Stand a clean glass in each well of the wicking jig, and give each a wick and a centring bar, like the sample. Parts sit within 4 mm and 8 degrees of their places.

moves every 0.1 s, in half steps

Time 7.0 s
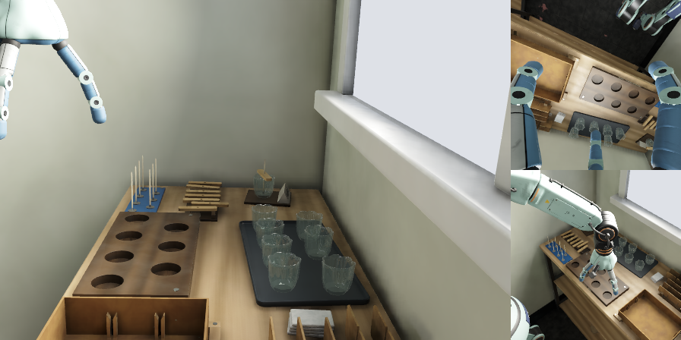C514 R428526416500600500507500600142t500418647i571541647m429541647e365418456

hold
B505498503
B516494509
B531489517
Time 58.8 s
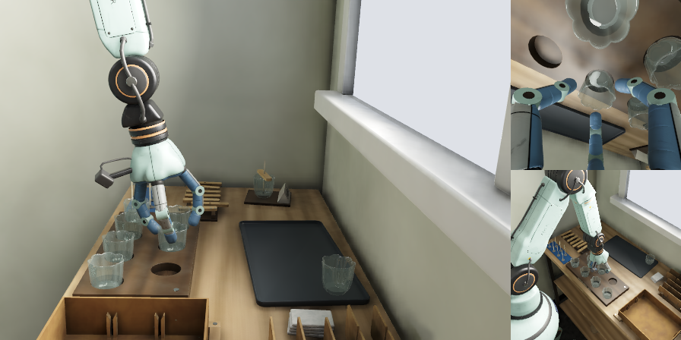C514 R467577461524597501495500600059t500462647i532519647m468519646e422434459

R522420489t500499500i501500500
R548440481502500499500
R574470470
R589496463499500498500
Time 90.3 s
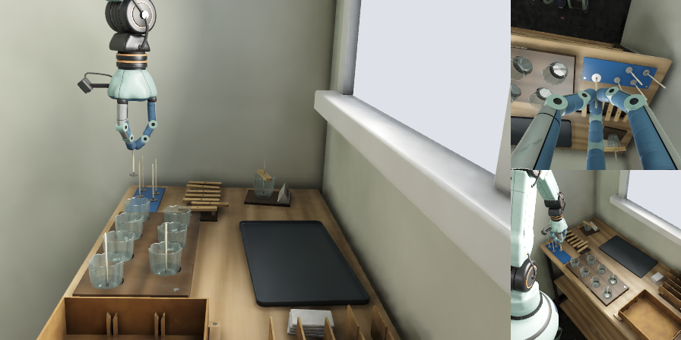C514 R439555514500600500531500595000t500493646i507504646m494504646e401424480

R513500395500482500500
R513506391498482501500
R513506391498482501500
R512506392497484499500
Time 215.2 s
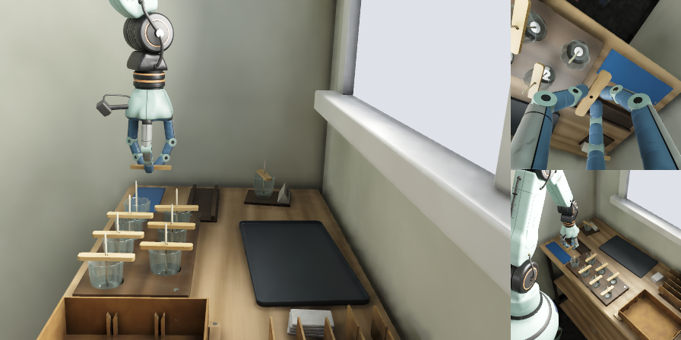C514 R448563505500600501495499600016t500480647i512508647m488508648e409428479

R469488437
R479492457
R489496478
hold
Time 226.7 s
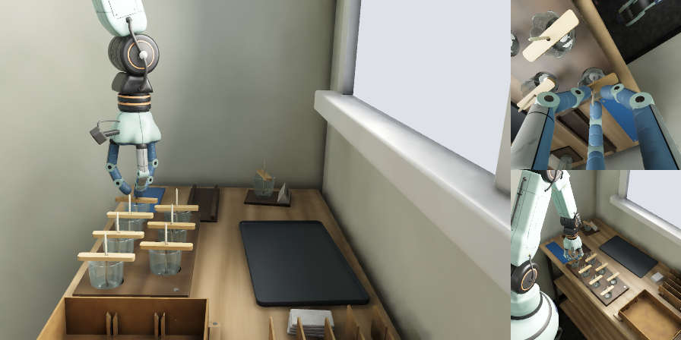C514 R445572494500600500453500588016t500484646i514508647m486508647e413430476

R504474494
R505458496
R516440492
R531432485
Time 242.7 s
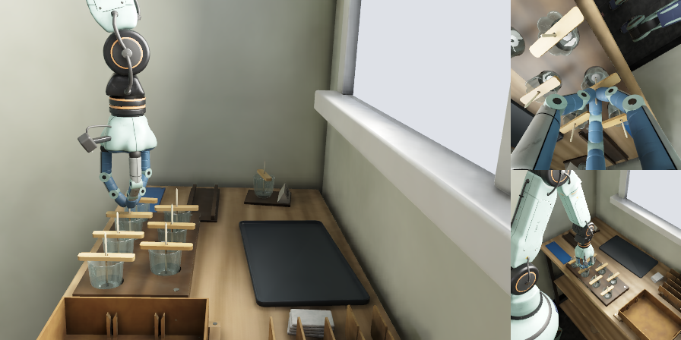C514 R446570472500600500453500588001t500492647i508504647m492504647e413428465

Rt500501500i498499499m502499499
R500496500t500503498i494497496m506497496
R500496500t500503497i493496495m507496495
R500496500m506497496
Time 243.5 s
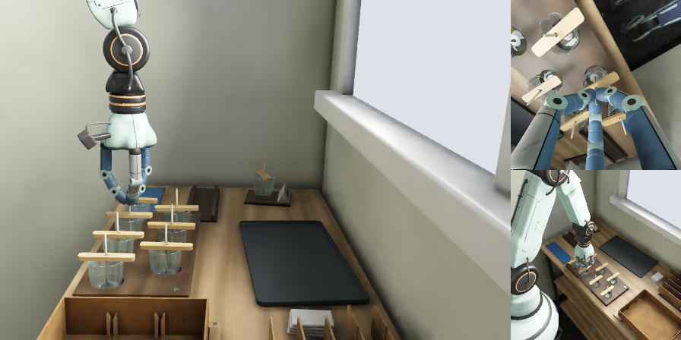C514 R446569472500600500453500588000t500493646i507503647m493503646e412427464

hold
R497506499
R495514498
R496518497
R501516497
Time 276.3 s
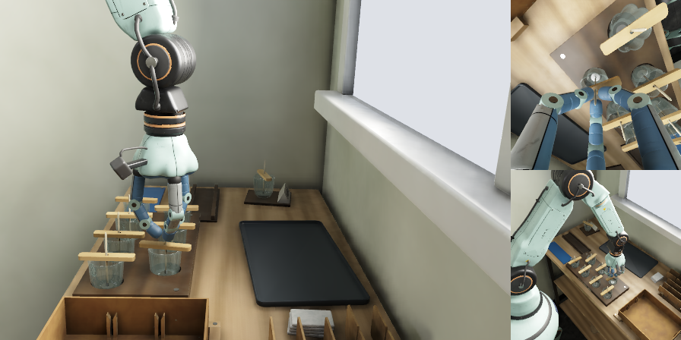C514 R467571439500600500452500588007t500489646i511506646m490506646e422434449

Rt500504500i496498500m504498500
Rt500504500i496498500m504497500
Rt500504500i496498500
Rt500501499i499499499m501499499
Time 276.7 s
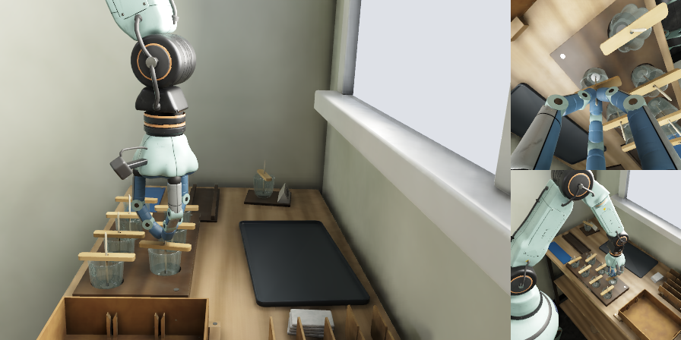C514 R467571439500600500452500588000t500493647i508504647m493504647e422434449

Rt500504497i495497496m506497496
hold
Rt500505498i494497497
hold
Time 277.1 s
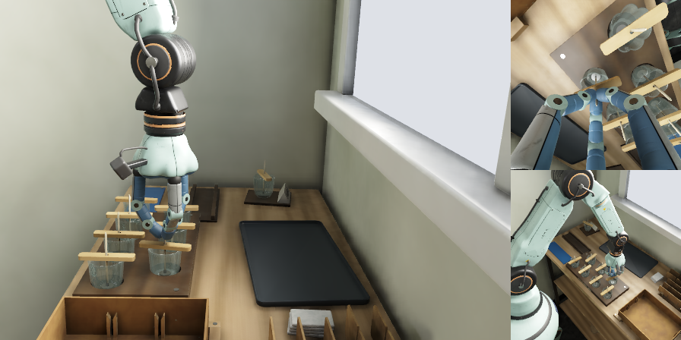C514 R467571439500600500452500588000t500493646i507504646m494504646e422434449

hold
R500508500t500504498
R500514500
hold
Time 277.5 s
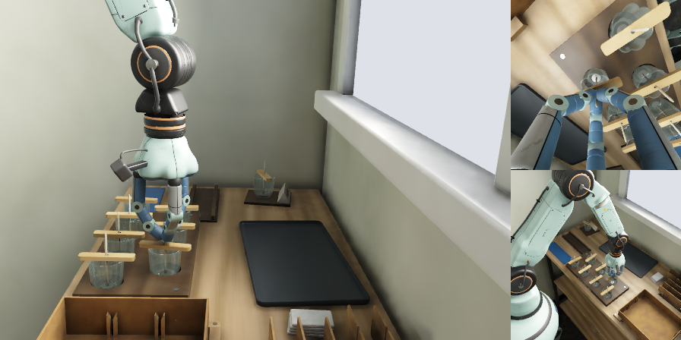C514 R467572439500600500452500588000t500494646i507504646m494504646e423435449

R500508500
hold
hold
R500492500
R500480500
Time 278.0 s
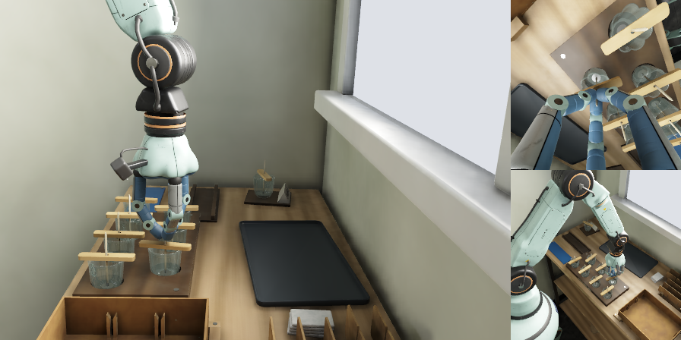C514 R467571439500600500452500588000t500494646i507504646m494504646e422435449

R500482500
hold
hold
hold
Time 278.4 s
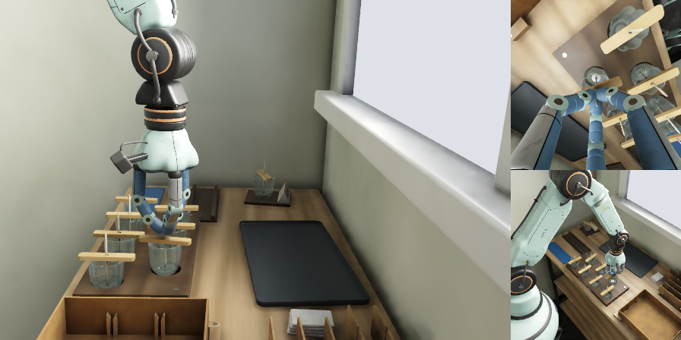C514 R467569439500600500452500588000t500494646i507504646m494504646e421433449

hold
hold
R500506500
R500512500
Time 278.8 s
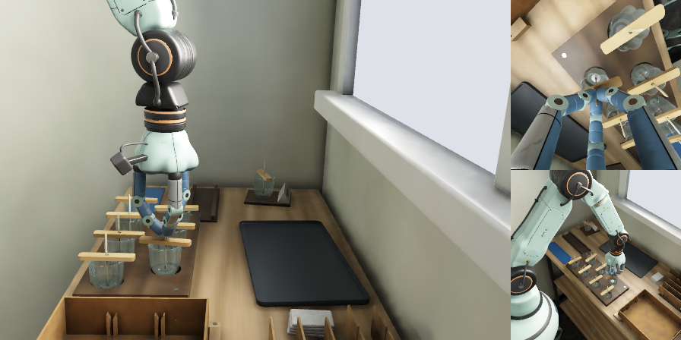C514 R467570439500600500452500588000t500494646i507504646m494504646e421434449

R500512500
R500510500
R500510500
R500510500
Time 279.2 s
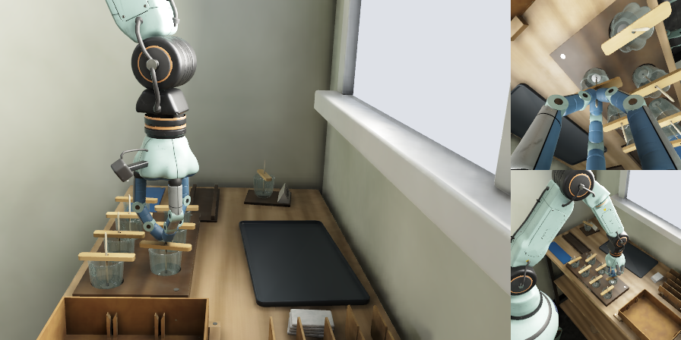C514 R467572439500600500452500588000t500494646i507504646m494504646e423435449

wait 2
Rt500502499i495498498m504498499
R498504501t500501499i498499499m501499499
R497504504t500499500i501501500m499500500
R495504507t500497500i503502500m497502500
R492504511t500495500i505503500m496503500
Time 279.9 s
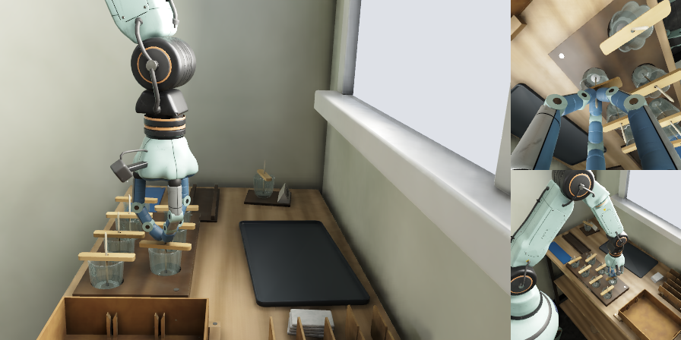C514 R466572440500600500452500588001t500492646i508505646m492504646e423435449

R493502512t500492500i506504500m494504500
R495500509i504502500
R499500503t500497501
Rm499500501
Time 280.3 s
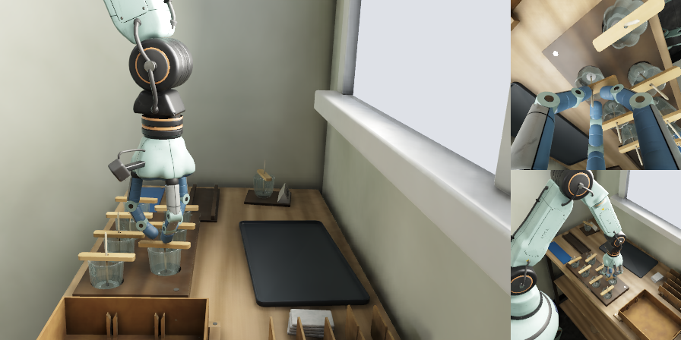C514 R465573442500600500452500588015t500484646i513507646m487508646e422435450

hold
Rt500499500i501501501m499500501
R501500497m499501500
hold
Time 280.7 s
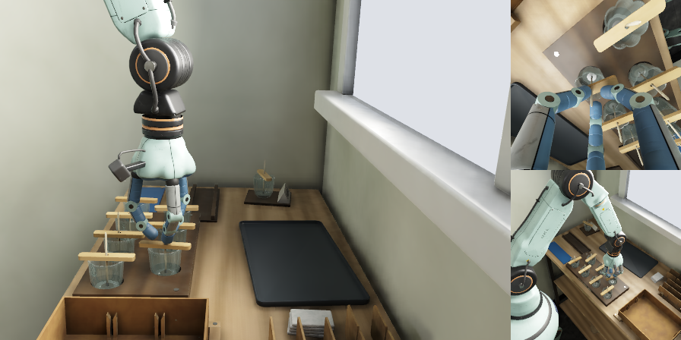C514 R466573441500600500452500588016t500484647i514508647m486508647e422435450

R503500496t500499500
R503500496
R503500496
R502500495
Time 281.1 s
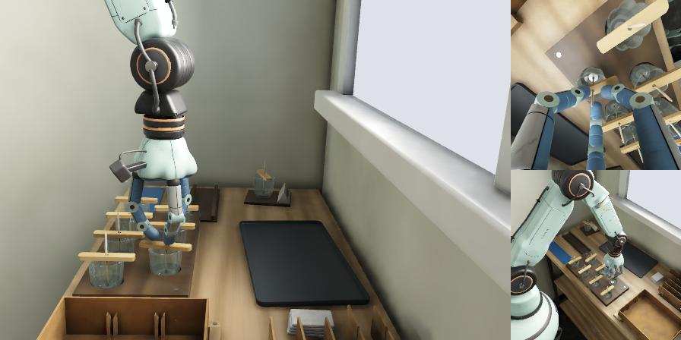C514 R466573441500600500452500588017t500483647i514508647m486509647e423435449

R504498494
R503492492
R504474494
R503456496500504500500
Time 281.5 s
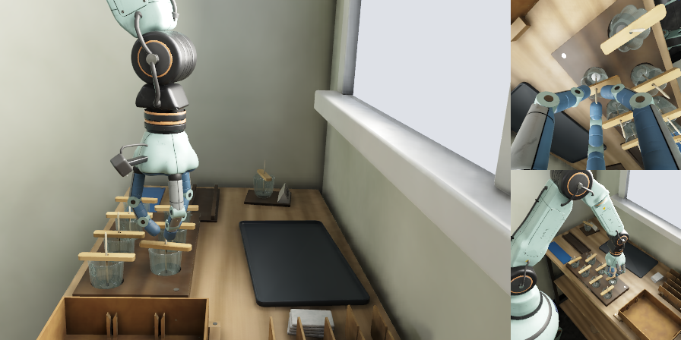C514 R467569439500600500453500588017t500483647i514508647m486509647e421434449

R511436495500512500500
R520426490500520500500
R534446483500534500500
R542478477501548502500
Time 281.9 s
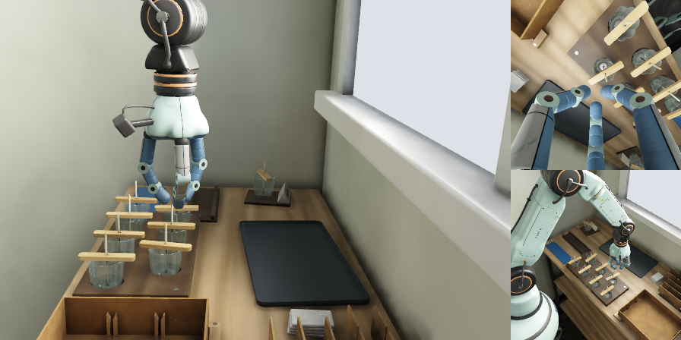C514 R472556436501600500471500596017t500483647i514508647m486509647e415429449

R544516476501546502500
R538540482498538501500
R522544489498524501500
R509536496499510498500
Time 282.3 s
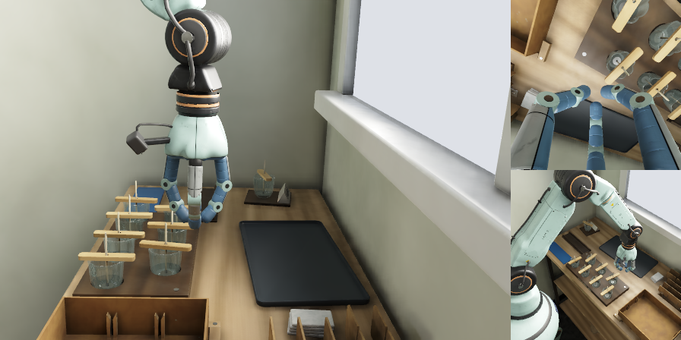C514 R479564433499600500495500600017t500483647i514508647m486509647e423435447

R501520497
hold
R498500501500500500500
hold
Rt500497499i501500500
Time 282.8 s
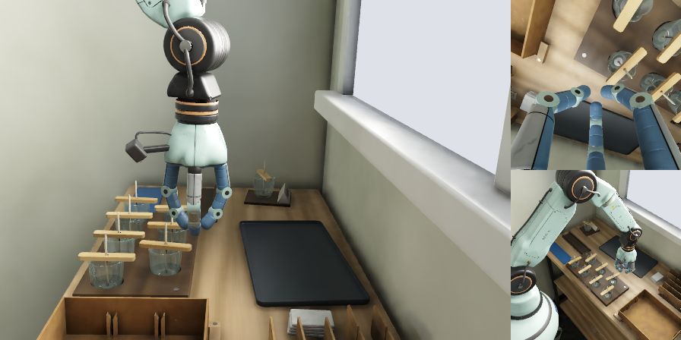C514 R479565433500600500496500600017t500483647i514508647m486509647e424436446

hold
Rt500497499
Rt500495500
Rt500495501
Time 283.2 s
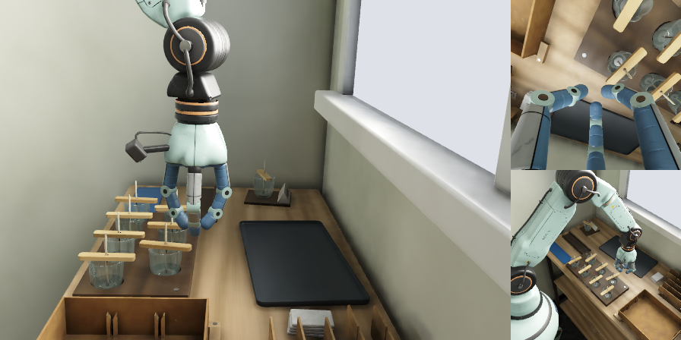C514 R479565433500600500496500600021t500478646i515508647m486509647e424436446

Rt500494501
hold
hold
hold
hold
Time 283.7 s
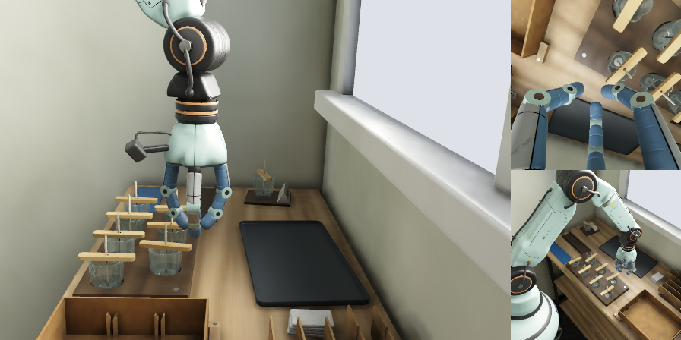C514 R479565433500600500496500600024t500473647i515508647m486509647e424436446

R502518499
R503536496
R503546496
R503544496
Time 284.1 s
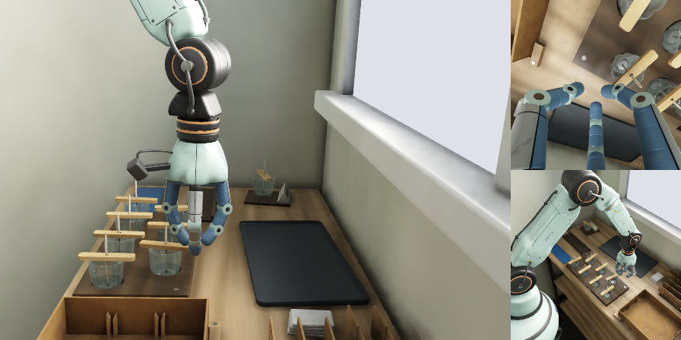C514 R479573432500600500496500600024t500473647i515508647m486509647e428440446

R500532500
R500518504
R499508507
R500502509
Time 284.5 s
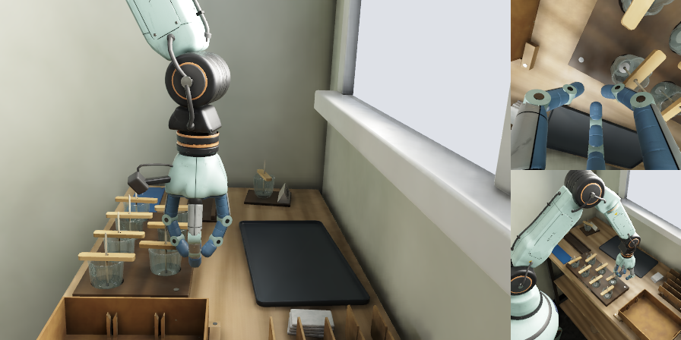C514 R479577433500600500496500600024t500473647i515508647m486509647e430443445

R500496504
R500488500
R501468497
R500450500
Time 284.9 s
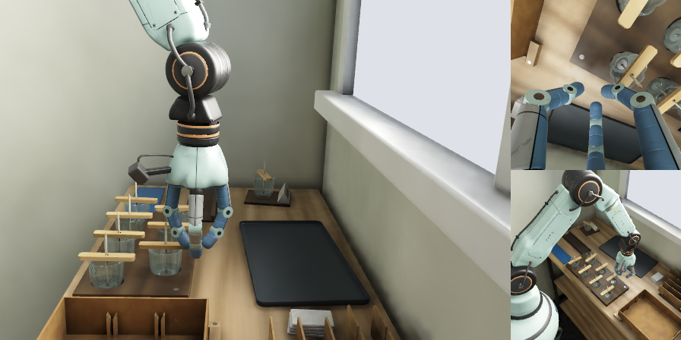C514 R479572433500600500496500600024t500473647i515508647m486509647e428441446

R491446504
R482452509
R466472517
R452488524
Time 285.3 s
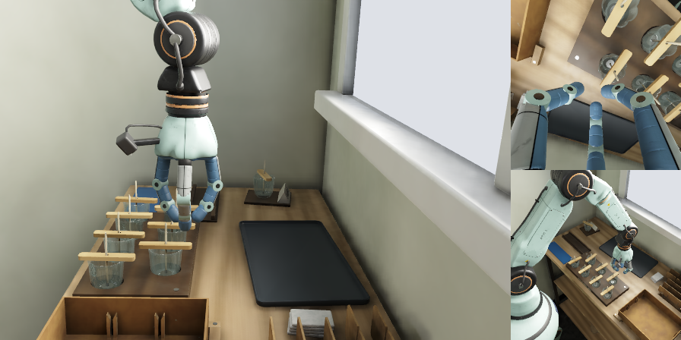C514 R474563436500600500496500600024t500473647i515508647m486509647e421434448

R451498522
R461500517
R478500511
R493500504
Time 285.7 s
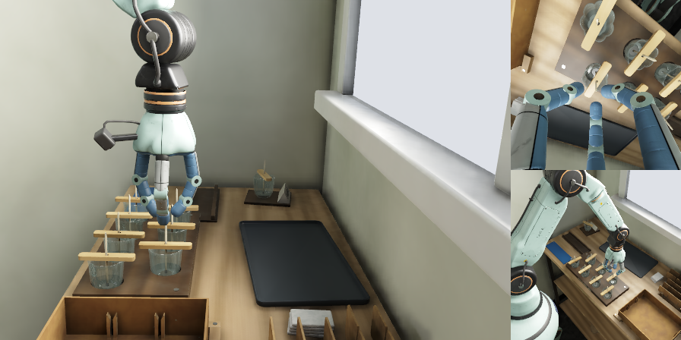C514 R467563439500600500496500600024t500473647i515508647m486509647e417430450

hold
hold
R500492500500486500500t500507500i499500500m501499500
R500488500500470500500t500504499i495497498m504497498
R500494500500456500500t500514494i482490490m517490490
